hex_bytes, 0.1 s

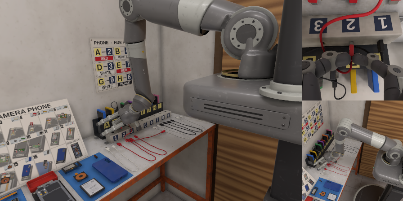R -194 412 979, -54 67 51, -73 -8 -68, 1, tips 0 -15 158, 30 126 155, 0 9 160, -30 126 156. Base. Camera 1267, -1 27 96, 100 4 0

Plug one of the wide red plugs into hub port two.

8017F9800800800800FFF800800800800800800800800800800800800800800800
